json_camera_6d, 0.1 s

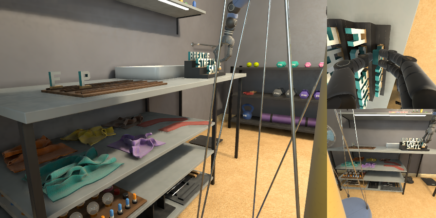R 429 -360 1599, -17 93 32, 83 31 -47, 11, tips 0 -33 177, 15 1 172, -15 1 172. Base. Camera 906, -2 -98 -21
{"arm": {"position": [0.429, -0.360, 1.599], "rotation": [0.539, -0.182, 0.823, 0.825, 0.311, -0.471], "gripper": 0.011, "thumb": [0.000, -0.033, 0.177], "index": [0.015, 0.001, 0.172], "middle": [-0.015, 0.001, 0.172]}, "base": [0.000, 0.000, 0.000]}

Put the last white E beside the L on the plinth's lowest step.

{"arm": {"position": [0.428, -0.345, 1.600], "rotation": [0.538, -0.187, 0.822, 0.825, 0.317, -0.468], "gripper": 0.000, "thumb": [0.000, -0.026, 0.176], "index": [0.015, -0.003, 0.170], "middle": [-0.015, -0.003, 0.170]}, "base": [0.000, 0.000, 0.000]}
